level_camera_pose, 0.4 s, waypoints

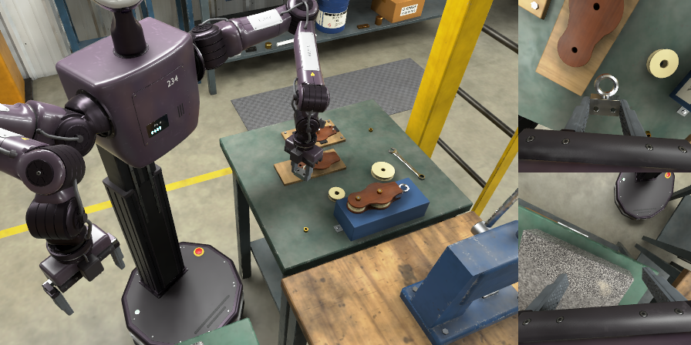R -316 735 412, 0 100 0, 61 0 79, 110. L 128 973 933, -1 100 -1, 73 0 -68, 42. Base. Camera 1058, 0 72 69, 100 0 0
R421684353500600500561500579110 L532743483499600499573500432042 B500500500

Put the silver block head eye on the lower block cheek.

L548743515500600500558500418032
